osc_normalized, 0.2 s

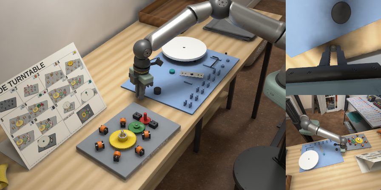R 641 -294 18, 9 1 -100, -11 99 0, 15. Base. Camera 1254 827 1003, -39 -69 -61, -87 50 -1

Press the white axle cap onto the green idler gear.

[0.030, 0.041, 0.163, 0.000, 0.001, -0.013, 1.00, 0.000, 0.000, 0.000]
